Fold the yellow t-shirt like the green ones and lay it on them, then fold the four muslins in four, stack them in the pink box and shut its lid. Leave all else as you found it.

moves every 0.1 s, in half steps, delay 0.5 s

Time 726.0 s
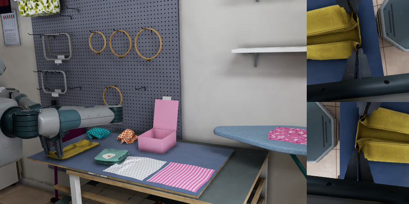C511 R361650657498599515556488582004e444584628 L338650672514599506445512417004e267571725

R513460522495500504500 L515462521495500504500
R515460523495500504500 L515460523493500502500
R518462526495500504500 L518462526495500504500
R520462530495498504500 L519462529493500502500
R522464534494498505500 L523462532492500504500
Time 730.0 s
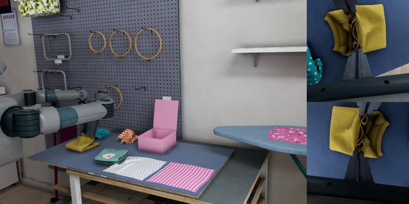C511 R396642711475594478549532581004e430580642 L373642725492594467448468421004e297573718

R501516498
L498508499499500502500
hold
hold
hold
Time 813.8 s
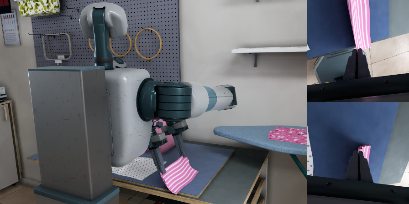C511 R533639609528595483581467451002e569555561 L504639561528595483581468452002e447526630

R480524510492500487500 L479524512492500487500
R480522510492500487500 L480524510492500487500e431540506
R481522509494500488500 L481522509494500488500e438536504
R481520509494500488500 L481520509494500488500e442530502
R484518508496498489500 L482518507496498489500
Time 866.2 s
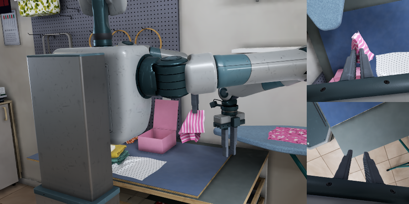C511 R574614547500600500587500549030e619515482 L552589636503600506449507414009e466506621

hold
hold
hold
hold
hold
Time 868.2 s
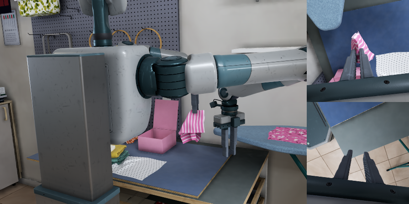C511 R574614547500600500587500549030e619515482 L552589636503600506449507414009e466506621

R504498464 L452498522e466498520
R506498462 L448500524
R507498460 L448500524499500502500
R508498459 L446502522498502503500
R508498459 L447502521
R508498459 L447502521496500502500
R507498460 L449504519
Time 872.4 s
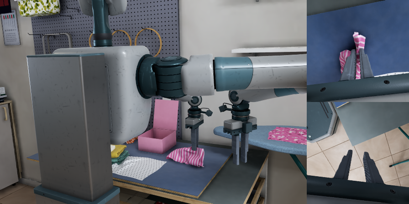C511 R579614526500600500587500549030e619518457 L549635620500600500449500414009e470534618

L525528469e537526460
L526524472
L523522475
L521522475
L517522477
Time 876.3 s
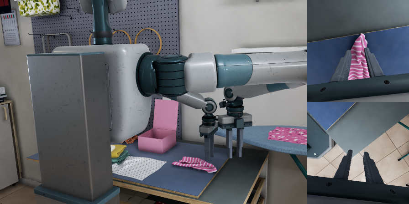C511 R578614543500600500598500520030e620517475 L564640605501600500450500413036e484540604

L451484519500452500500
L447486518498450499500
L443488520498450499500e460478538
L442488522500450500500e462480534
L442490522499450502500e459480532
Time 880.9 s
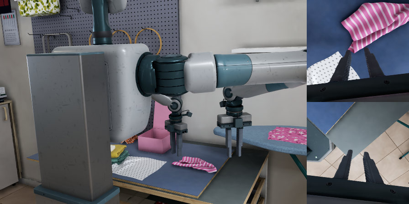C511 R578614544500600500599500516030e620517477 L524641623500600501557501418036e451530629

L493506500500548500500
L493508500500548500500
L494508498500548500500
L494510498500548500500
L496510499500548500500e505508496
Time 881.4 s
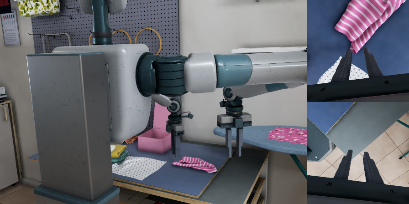C511 R578614544500600500599500516030e620517476 L523642623500600500529500404033e451530629

L496510499500548500500e505510496
L496510499500548500500e505508496
L496512499500548500500e502510497
L496512499500544500500
L497512498498538499500
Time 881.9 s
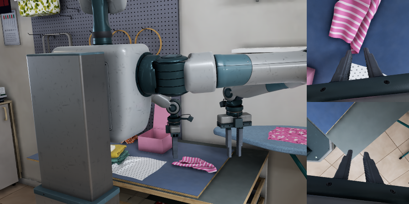C511 R578614544500600500599500516030e620517476 L522644623500600500498500400033e450532629

L498512499500530497500
L498514499501520498500
L497516500
L497520500
L497522500500502500500
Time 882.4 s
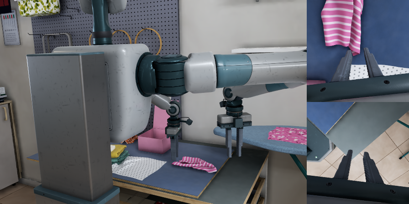C511 R578614544500600500599500516030e620517476 L522647623499600500466500406033e450533629

L498522499
L498522499
L498520499
L497516500
L498512499
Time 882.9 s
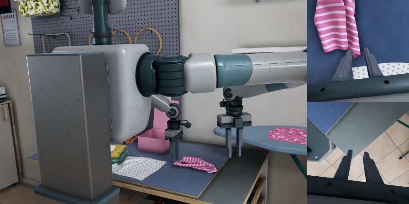C511 R578614544500600500599500516030e620517476 L522650623500600500453500411033e450535628

L497506498
hold
hold
hold
L497498500500500500491
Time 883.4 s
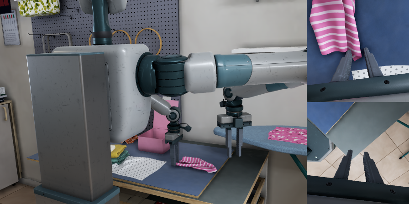C511 R578614544500600500599500516030e620517476 L522654623500600500453500412033e451539628

hold
hold
L498498499
hold
hold
hold
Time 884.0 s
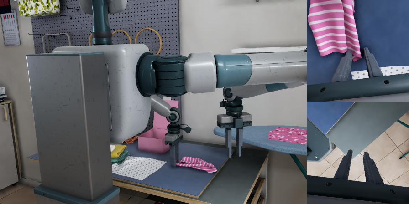C511 R578614544500600500599500516030e620517476 L522655623500600500453500412033e451540627

hold
L498498499500500500492
hold
hold
hold
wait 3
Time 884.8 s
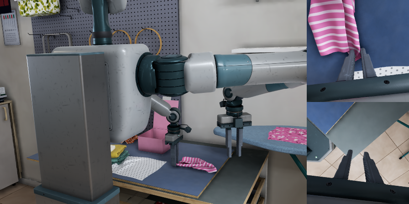C511 R578614544500600500599500516030e620517476 L522655623500600500453500412016e451540627

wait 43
L497498500500500500492
L497498500500500500492
hold
L497498498501500498495
hold
hold
hold
hold
hold
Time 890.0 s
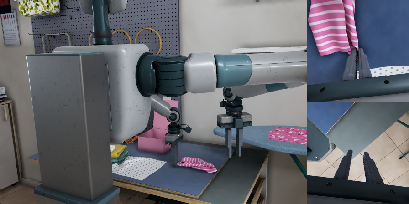C511 R578614544500600500599500516030e620517476 L522655623499600500453499412005e451540627

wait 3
R497498518500496500500 L498494499
R499498539500490500500e497490545 L497488498
R499500562500486500500 L495484496
R500500574500482500503 L494480495
R498502583500478500500 L490480493e499484504
R498502590500476500500 L492476491e499482504
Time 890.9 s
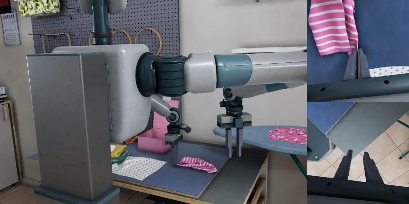C511 R578614544500600500599500516030e620517476 L522655623500600500453500412002e451540627

R494504595500474500500 L489476487499502502500e500482503
R492504601502472501500 L489476487
R489506603502470501500 L488478486
R484508603503470500500 L486480485
R481508600501470498500 L486482482500502500500
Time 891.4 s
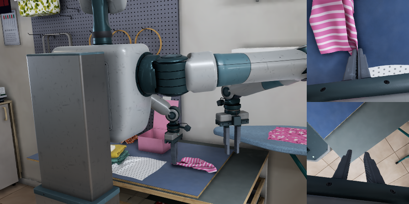C511 R578615555500600500597500525033e618515487 L521653622500600500453500412002e450538628

R476508599501472498500 L485486479
R474510600501474498500e458508598 L484488478
R472512599500474500500 L481488476498502499500
R472514599501474498500 L480488473
R469514596503474500500 L479488472
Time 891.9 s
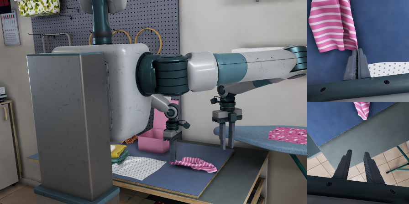C511 R577616574499600499590501543033e614516505 L520649620500600500453500412002e449534629

R467514595503474500500 L478490469500502500500
R465516591502474501500 L477490468e499490502
R463518587500476500500 L476492465
R463518584501476498500 L476492465500502500500
R462520579501476498500 L477494463
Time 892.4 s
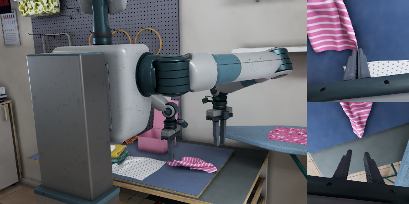C511 R573619594499600499581501559033e606518523 L517647616500600500451500413002e447532630

R461520573503478500500 L477494463
R461518566503478500500 L476494465499502502500
R461518560503480500500e442526559 L476494465
R462518554501480498500 L478496466
R464516548501482498500 L479496467500502500500
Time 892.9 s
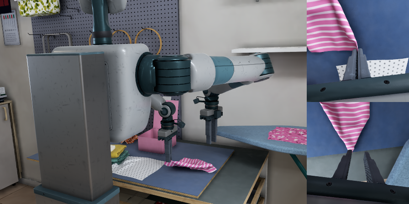C511 R567622611499600499570501571033e596523538 L513645610500600500451500413002e446529631

R466516542500484500500 L481496471e500498500
R470514535502486501500 L483498475e500498500
R478508523 L489498482e500500500
hold
R495500504
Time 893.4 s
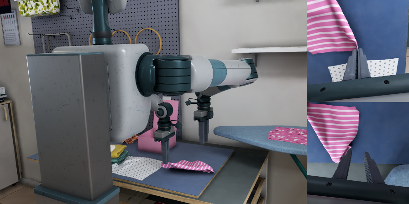C511 R559626624500600499559501581033e586528549 L509644603500600499450499414002e445529632

hold
hold
hold
hold
hold
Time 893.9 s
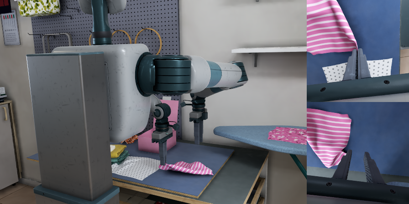C511 R554629631499600499552501586033e579531555 L506644599500600499449499414002e444528632

hold
hold
L500498497
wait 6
R484502498498500499500 L498500499504500498500
R467510498496500502500 L500502497506500495500
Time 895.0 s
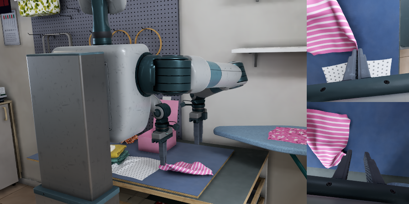C511 R554629631499600500552501586033e579531555 L506644599500600499449499414002e444528632

R448518499493500502500 L500502497510500493500
R438524499492500504500 L497502498513500492500
R433528500492500504500 L498502499514500491500
R430532501491500506500 L498504499516502492500
R431538499491500506500 L498504499517502490500e511502496
R434542499490500507500 L501502498518502489500
R442546497488500506500 L500500500518500489500
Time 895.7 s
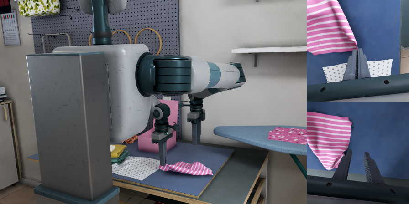C511 R552630631499600499552502586033e576532556 L506644599501600501449502414002e444528632

R450548498489500504500 L503498500518500489500
R458550499492498504500e437542521
R466550500 L501498498509500494500
R476550499
R481548499
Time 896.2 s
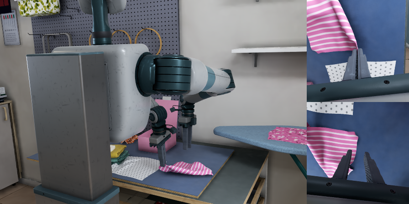C511 R538637632495600492551510585033e567539562 L506645599507599512449514415002e446529631

R486544499
R490538497
R494526498
hold
R500504497
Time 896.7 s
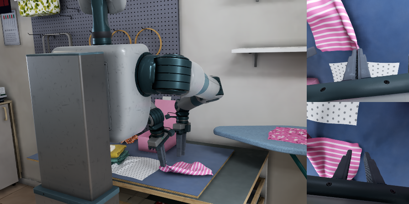C511 R530647632493599486550516585033e556547565 L506645599513597521450524417002e446531631

hold
hold
hold
hold
R501498496
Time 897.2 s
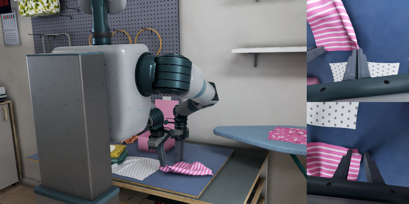C511 R528654632492599486550516585033e552552566 L506645599513597521450525417002e446531631

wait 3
R499496494500500500493
R498496493500500500485
R497496490
R497498490500502500482
R494498488
R492498487
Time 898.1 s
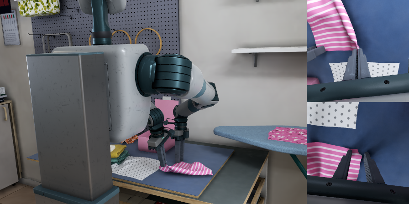C511 R528655632493599486550516585033e552552565 L506645599513597521450524417002e446531631

hold
hold
hold
hold
hold
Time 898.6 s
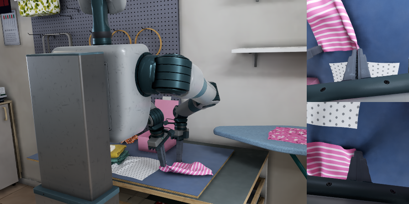C511 R528655631492599486551516585000e554552565 L506645599513597521450524417002e446531631

R502486501500500500510
R506476505500498500509 L500498497
R510464510
R512458511502500501504 L498498496
R514454511 L498496496
R516452509502500501506e507472508
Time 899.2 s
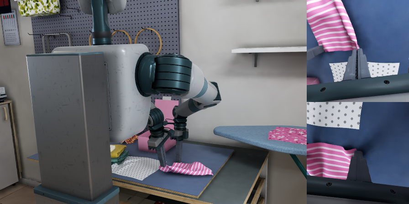C511 R527655630492599486551516585000e554552565 L506645599513597521450524417002e446531631

R517450507 L500494497
R518450503500500500504 L500492497
R516448499501502498500 L498492499499500502500
R518450493501506498500 L498490499
R525448483504510498500 L500488500
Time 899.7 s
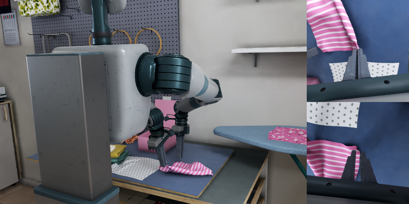C511 R529648632492599487551515585018e556548565 L506645599513597521450524417002e446531631

R532448474505514496505 L503484502499500502500
R542446464506518495500 L505480504496500502500
R549446454506520495503e576450461 L508474506
R558446445506522495500e582444449 L510470507496500502500
R562448439506522495500 L510466510496500502500
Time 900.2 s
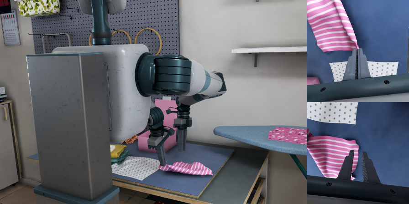C511 R532639633492599488552515584021e560542565 L506644599512597520450524417002e446530631

R567450433508522493500 L512462511
R569454429508522493505 L512458514496500502500
R568458428508522493500 L514456515
R564462430506522495500 L514456518496500502500
R556468434505522496500e558468438 L516454519496500502500
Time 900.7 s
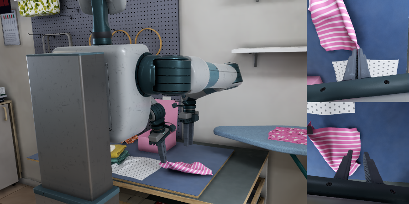C511 R541629626495600493562509578029e574532558 L507640600511598518450521416002e446526631

R549474440504520495500 L516454519e501460498
R543480442502520497500 L516452519498500503500e501460498
R539482444500518497500 L516448519498500503500
R535486446500516500500 L517448520496500502500
R534486448500516500500 L518446523
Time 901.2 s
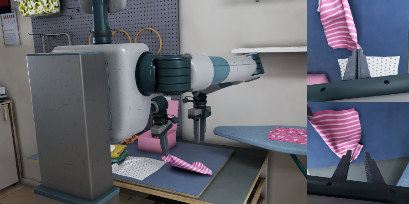C511 R554621613498600499573502568034e591523544 L510632603510598516450519416002e445520632

R531488448500514500500 L519444524496500502500
R529488447500514500500 L520442527
R525488449498514499500 L523440527
R524490451498514499500 L521440528499500502500
R521490451498514499500 L523440529497500500500e498468496
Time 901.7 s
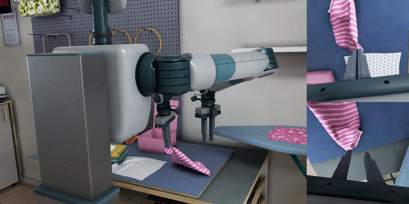C511 R563618602500600501581500558034e600518533 L513623607508599513449516415002e445512632

R520492453500514500500 L521440528496500502500
R516492455500514500500 L523438529
R515492456499512502500 L521440528
R512492459500512500500 L521440528499500502500
R510494463500512500500 L523440529497500500500
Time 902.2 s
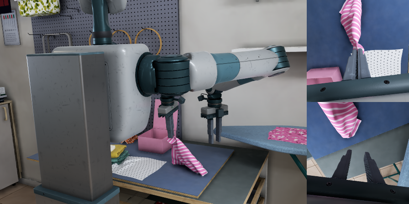C511 R569616593500600501587499550034e606516524 L518612613507599512449513415002e443505632

R508494466500512500500 L521444528
R505496466500510500500 L520446527497500500500
R504496468500510500500 L518448526e510482493
R503496470500510500500 L517450525499500502500
R502496474 L518452523
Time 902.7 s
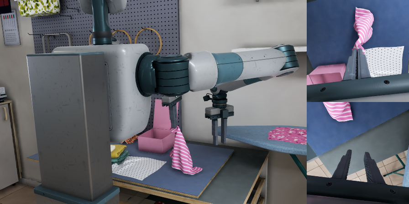C511 R572615584500600501591500542034e610515515 L523601619506599510449511415002e443499631

R501498476498508499500 L515458521
Re502498494 L509470514
hold
hold
R497496498500500500500
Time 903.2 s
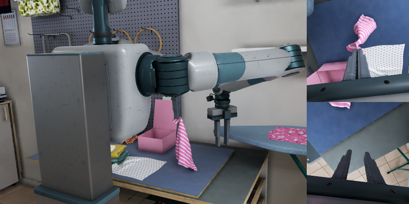C511 R574614578500600501593500536034e613515509 L527591624505600508449509415002e444495630

hold
hold
hold
hold
R497498500
